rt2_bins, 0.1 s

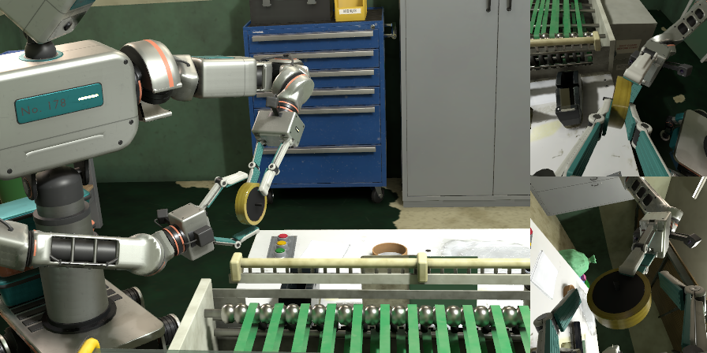R 526 237 201, 0 99 14, 0 -14 99, 122. L 520 271 230, 32 -68 -66, -92 -39 -4, 23. Camera 1857 -650 837, -77 54 -34, 60 80 -7

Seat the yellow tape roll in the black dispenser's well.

0 128 122 127 128 128 128 38 127 133 133 129 128 128 228
